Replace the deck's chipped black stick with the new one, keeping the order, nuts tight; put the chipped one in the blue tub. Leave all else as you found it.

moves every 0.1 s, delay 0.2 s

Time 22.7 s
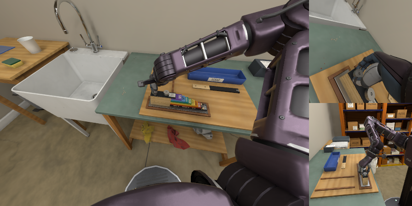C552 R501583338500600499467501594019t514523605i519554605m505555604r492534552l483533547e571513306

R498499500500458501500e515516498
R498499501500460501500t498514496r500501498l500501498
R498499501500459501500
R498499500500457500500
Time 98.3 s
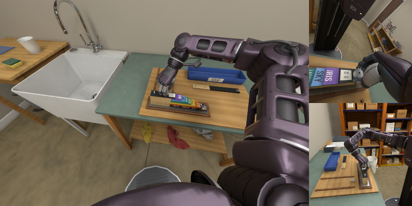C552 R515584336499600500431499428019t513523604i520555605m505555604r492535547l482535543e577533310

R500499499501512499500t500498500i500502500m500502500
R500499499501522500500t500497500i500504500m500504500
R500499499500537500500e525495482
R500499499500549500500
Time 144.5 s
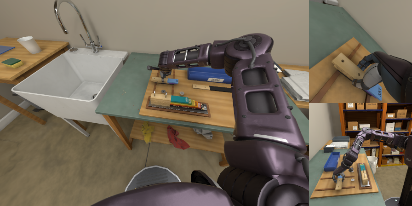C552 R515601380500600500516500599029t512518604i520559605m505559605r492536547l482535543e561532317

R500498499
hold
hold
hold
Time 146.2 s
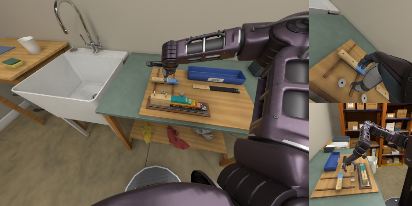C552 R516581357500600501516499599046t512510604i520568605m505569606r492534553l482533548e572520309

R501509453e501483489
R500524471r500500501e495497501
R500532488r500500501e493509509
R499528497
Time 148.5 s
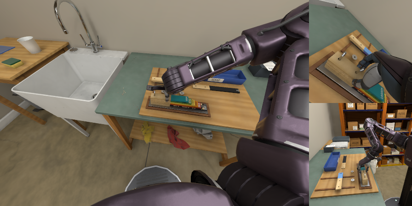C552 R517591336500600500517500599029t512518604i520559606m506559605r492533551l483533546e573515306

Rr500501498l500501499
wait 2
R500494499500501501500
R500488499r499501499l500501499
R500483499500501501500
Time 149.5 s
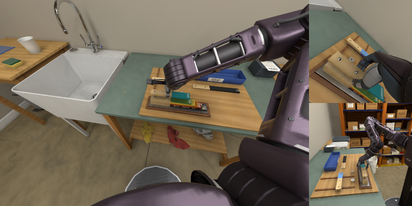C552 R517584336498600500518500598029t512518604i520559606m506559605r491535547l482535543e575512303

R499496499
hold
hold
hold
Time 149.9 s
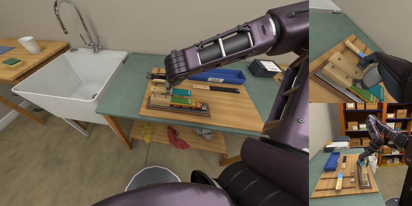C552 R517579336498600500518500598029t512518604i520559606m506559605r491535547l482535543e576509301

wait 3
R499500499
hold
hold
R498499515
R497499532
R497503544
R497508550500500500500e487511514
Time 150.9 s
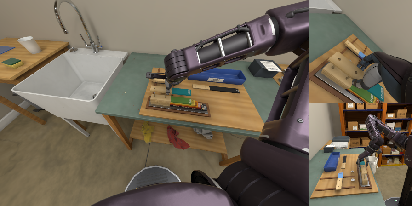C552 R517579338498600500518500598029t512518604i520559606m506559605r491535547l482535543e575510301

R497513553e486520518
R497518552e487528520
R498521550e484529520
R498521547e482525517
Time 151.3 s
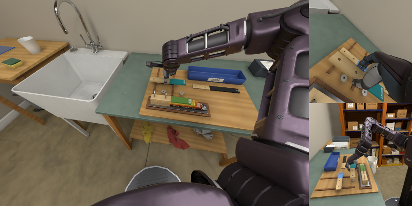C552 R516583362499600499518501598029t512518604i520559606m506559605r491535547l482535543e569518309

R497523534e486526514
R498525520e492527511
R500520509
R500513502t503518496m499492498r500501500
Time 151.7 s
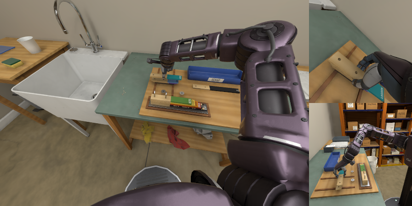C552 R515592378499600499518502598029t512518604i520559606m506559605r491535547l482535543e563527315

R499505499
hold
R499500499
hold
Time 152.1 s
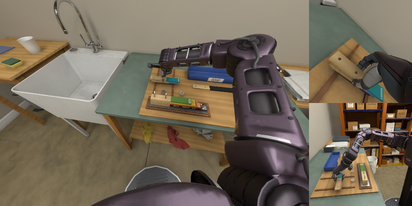C552 R515598380498600499518501598029t513518605i520559606m505559605r491536547l482535543e562532316

Rt501513497i499493498m500494498
Rt500505499i500498499m500498499
Rt500499500i500501500m500501500
Rt500497500i500503500m500503500
R499497499t500495500i500505500m500505500
R499486497t500492500i500509500m500508500r500500501l500500502
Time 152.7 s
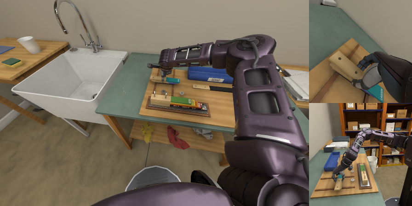C552 R515598380498600500518501598033t513516605i520561606m505561605r491536547l482535543e562532316

R500475493t500495500i500506500m500506500r500498505l500499503
R501472479t500498500r500499504l501498505
R502474465l500499503e520479486
R503477456r500499503l500500503e521478484
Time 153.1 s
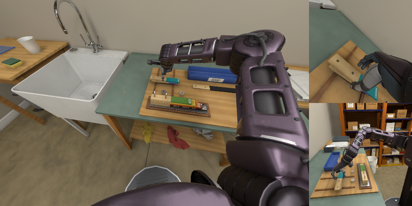C552 R516592378498600500518501598046t513510605i520568606m505568605r492535550l482534545e564529315

R504479453500499499500l500500501e521481483
R504481452r500499503l500500501e520484483
R503483451l500500501e516480482
R503488450499500499500e511478482
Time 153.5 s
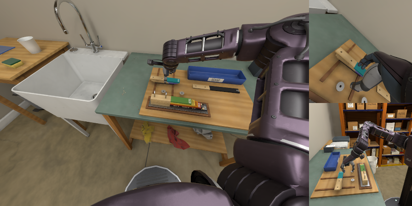C552 R517582361499600501517499599046t513510605i520569605m505568605r492533553l482533548e572521309

R503495451e507478483
R502510461r500500501l501500501e502486491
R502524473e498499501
R500531486
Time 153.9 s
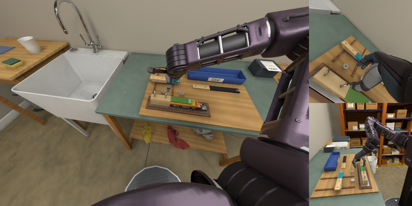C552 R519579341499600501517499599046t513510605i520569605m505568605r492533555l482533549e577513302

R499530495
R499523499
R499513499
R499506499
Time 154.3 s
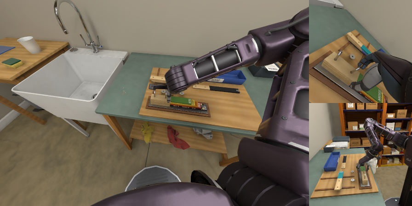C552 R519592335500600500517500599046t513510605i520569605m505568605r492533556l482533550e575517305

hold
hold
hold
Rt500512500i500488500m500488500
hold
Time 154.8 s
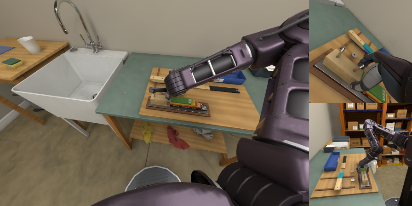C552 R519594336500600500517500599046t513510605i520569605m505568605r492533556l482533550e575518306

Rt500512500i500487500m500487500
Rt500502499i500498499m500499499
Rt500508498i499497499m500497498r500501499l500500499
Rt501515496i499495498m500495497r500500497l500500498
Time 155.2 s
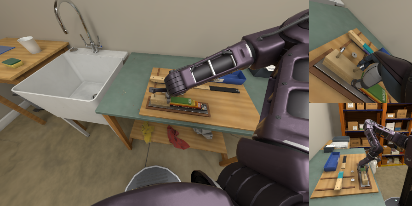C552 R519594336500600500517500599031t513516605i521559606m505559607r492533556l482533550e575518306

Rt501518495i499492498m500492497
Rl501500498
Rt501517496i499490498m500491497r500500498l501500498
Rr500500498
Rt502517496r500500498l500500498
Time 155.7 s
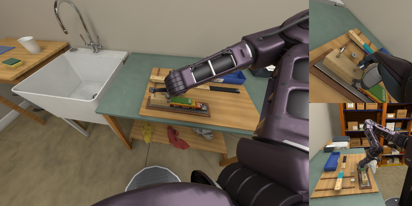C552 R519594336500600500517500599029t513518604i520559605m505560605r492533553l482533548e575518306

hold
R499498499i498491498r500500498l500500498
R499495499
R499494499
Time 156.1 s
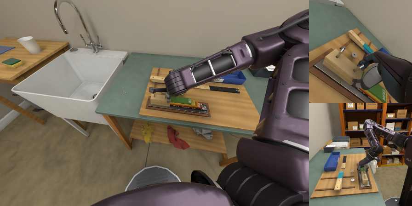C552 R519594336500600500517500599029t513518604i521559605m506559605r492533551l482533545e575518306

Ri499491498r500501498l500501499
hold
hold
R499493500
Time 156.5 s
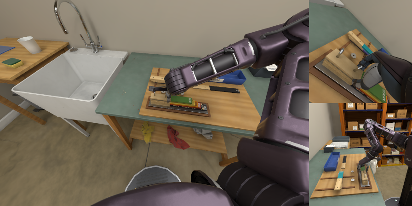C552 R519592336500600500517500599029t513518604i520559605m506559605r492534549l482534544e575517305

R499486500500499499500
R499480499r500501499l500501499e503487491
R499478499e503486490
R499479499e504489491
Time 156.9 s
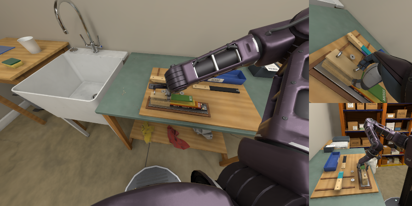C552 R519588336500600500516500599029t513518604i520559606m506559605r492534548l482534544e576515304

R499482499e504491492
R499488500r499501500
R499495500
hold
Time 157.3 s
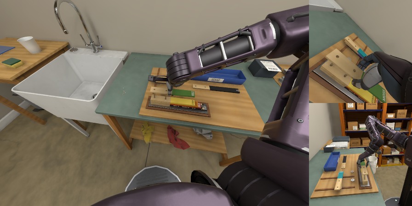C552 R519580336500600500516500599029t513518604i520559606m506559605r492535547l482535543e577510301

hold
R498499515
R496499531
R495502544
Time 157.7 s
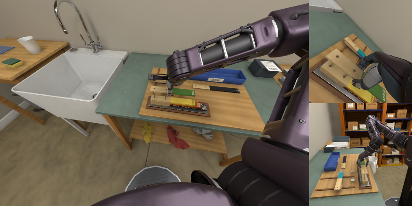C552 R519580336501600500516500599029t513518604i520559605m506559605r491536547l482535543e577510300

R495506550e485509514
R494511552501500501500
R494515552e485524520
R495518551e483529521
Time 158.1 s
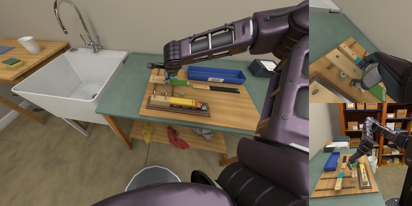C552 R517582358500600499516501599029t513518604i520559606m506559605r491536547l482535543e571514307

R496520548e479526519
R496522535
R496524521
R498519509e496519507
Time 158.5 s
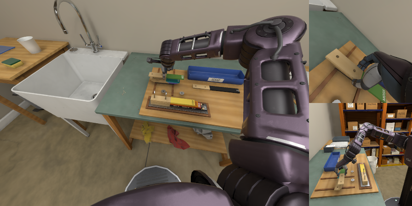C552 R515591378500600499516501599029t513518604i520559606m506559605r491536547l482535543e563525314

R499513502e501516504
R500506499e502509502
hold
hold
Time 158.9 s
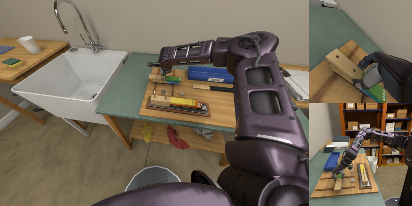C552 R515597380500600500516500599029t513518604i520559606m506559605r491536547l482535543e562531316

hold
Rt501509499i500495499m499496499
Rt500499500i500499500m500499500
Rt500498500i500502500m500502500
R499497499t500497500i500505500m501505500
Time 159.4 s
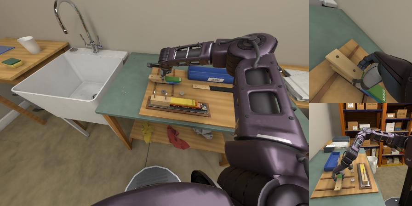C552 R515597380500600500516500599030t513517604i520559606m505559605r491536547l482535543e562531316

R500486497t500494500i500510500m500509500r500500501l500500501
R500474493i500508500m500507500r500498503l501497503
R502472478t500497500i500504500r500499505l500499503
R504476462r500499503l500498505
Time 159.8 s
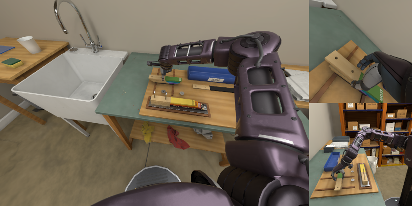C552 R515593380500600500516500599042t513512605i520566606m506566606r491535548l482535543e563530316

R506479453r500500502e524480483
R506481451r500500502l501499503
R506483450
R506485450r500500502l501500501e516478480
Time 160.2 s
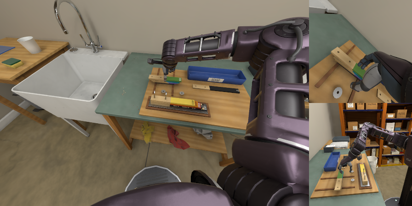C552 R517583364499600501516499599046t513510604i520568606m505568605r491534552l481533548e571523310

R506490449r500500502l500500501e512475479
R506498450e508478481
R505514463e505493492
R502529477r500500501e499507505
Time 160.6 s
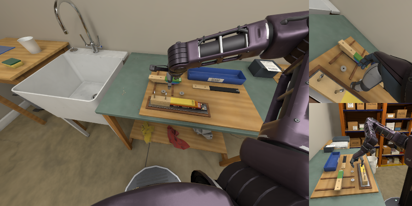C552 R520578344499600501516499599046t513510604i520568606m505568605r491534554l482533550e578514302

R500535490e495515512
R499533497
R499524499
R500515499
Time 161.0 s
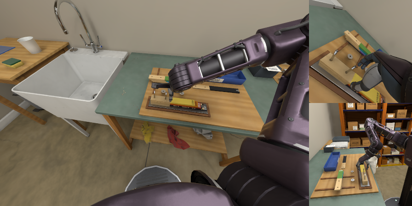C552 R521590335500600500516500599046t513510604i520568606m505568605r491534555l482533550e578515302

R500506499
R499501499
hold
hold
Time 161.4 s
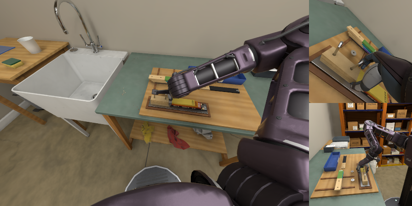C552 R521595335500600500516500599046t513510604i520568606m505568605r491534555l482533550e577519305

Rt500506500i500494500m500494500
Rt500512500i500488500m500488500
Rt500512500i500487500m500488500
Ri500488500m500488500
Rt500504499i499498499m500499499
Rt501512497i499497498m499498497r500500497l501500498
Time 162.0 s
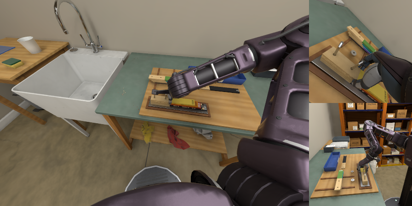C552 R521595335500600500516500599031t513517605i520560606m506560606r491534555l482533550e577519305

Rt501518495i498495497m499496496
hold
R499500499500501499500t501517496i499489498m500491498r500500498l501500498
Rr500500498
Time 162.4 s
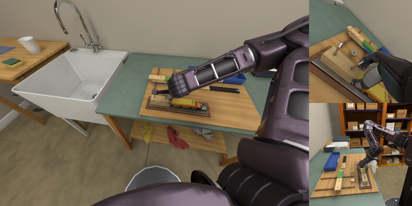C552 R521595335500600500516500599030t513518604i520560605m505560605r492534553l482533549e577519305

R499499500500500500500r500500498l501500498
R499496500t502517496r500500498l500500498
R499494499
R499495499i499491498r500500498l500500498
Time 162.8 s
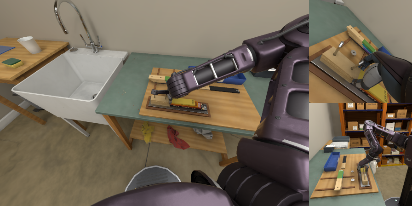C552 R521595335500600500517500599029t512518604i520559606m505560605r492534551l483533546e577519305

hold
hold
hold
R499492499r500501499l500501499
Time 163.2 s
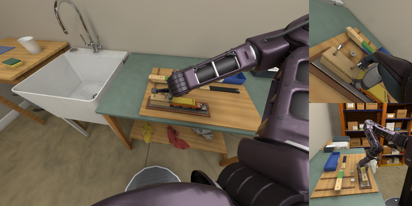C552 R521594335500600500517500599029t513518604i520559606m505560605r492534549l482533544e577519305

R499483499500501499500
R499478499
R499476499e502485490
R499476499r500501499l500501500
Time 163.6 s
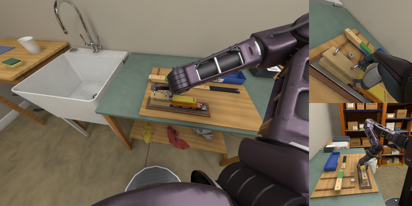C552 R521589335501600500518500598029t513518604i520559606m505560605r492534548l482534543e578517304

R499478499
R499486499
hold
hold
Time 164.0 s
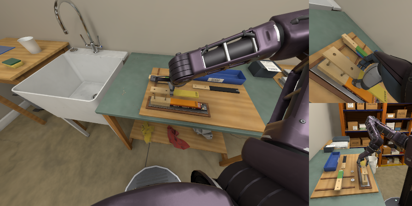C552 R521580335501600500518500598029t513518604i520559606m505560605r492535547l482534543e579511300

hold
R497499515
R495499531
R493501544e487505511
R492505550e482507515
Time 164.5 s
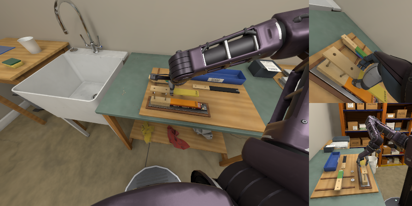C552 R521580338501600500518500598029t513518604i520559606m505560605r492535547l482534543e578511300

R492509553e479512518
R492513553e481521520
R493515552e481527521
R493516549500500500500
